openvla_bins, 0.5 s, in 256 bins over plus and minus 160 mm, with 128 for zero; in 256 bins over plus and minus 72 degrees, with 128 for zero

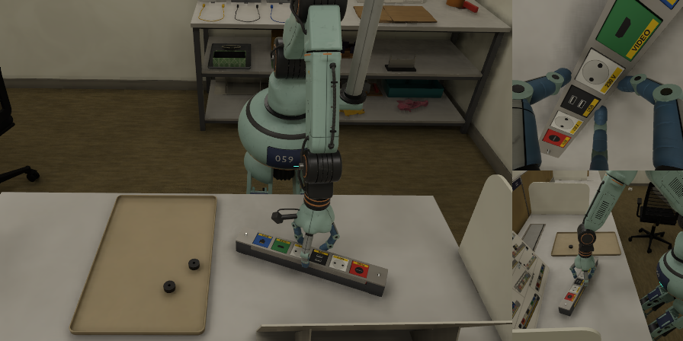R 134 197 1064, -2 83 56, 37 -52 77, 55, tips 0 -43 147, 25 20 145, -25 20 145. Base. Camera 855, 2 -79 -62

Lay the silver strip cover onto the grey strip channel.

128 128 128 128 128 128 140 128 108 131 144 140 131 113 140 131 128 128 128
